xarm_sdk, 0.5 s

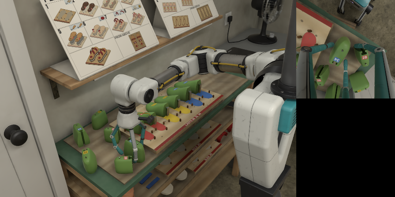R 472 75 40, 0 0 -100, -1 100 0, 74, tips 0 -50 199, 35 20 199, -35 20 199. Base. Camera -148 606 785, 59 -61 -53, -74 -67 -5
arm.set_servo_cartesian([471.6, 75.0, 39.8, 179.8, 0.0, -179.6])
arm.set_gripper_position(360)
arm.move_thumb(0.0, -50.4, 199.2)
arm.move_index(34.6, 20.1, 199.2)
arm.move_middle(-34.6, 19.9, 199.1)
base.move(0.0, 0.0, 0.0)

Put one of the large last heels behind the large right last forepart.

arm.set_servo_cartesian([471.6, 74.9, 40.1, 179.8, 0.0, -179.6])
arm.set_gripper_position(309)
arm.move_thumb(0.0, -49.7, 199.2)
arm.move_index(27.1, 15.2, 199.3)
arm.move_middle(-27.1, 16.1, 199.1)
base.move(0.0, -0.2, 0.0)
